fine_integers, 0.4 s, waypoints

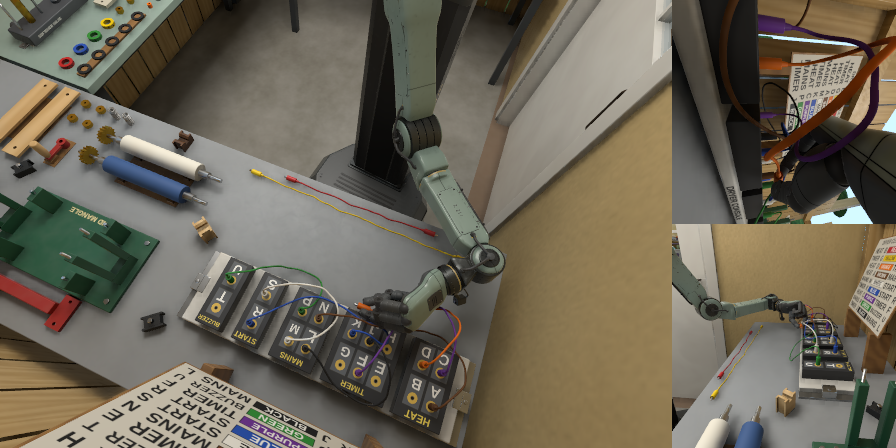R 624 255 93, 34 -83 -44, 88 11 47, 1, tips 19 41 149, 21 69 151, 9 53 78, -14 51 69. Base. Camera 789 249 852, -36 -19 -91, -50 86 2
62376,25534,9303,15593,13284,-4024,75,1897,4144,14858,2143,6927,15058,854,5332,7810,-1356,5091,6948,0,0,0

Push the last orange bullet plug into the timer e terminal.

62781,25591,7660,15627,13319,-3985,0,1992,4838,14674,2242,6328,14858,845,5319,7859,-1354,5094,6939,1,-1,4
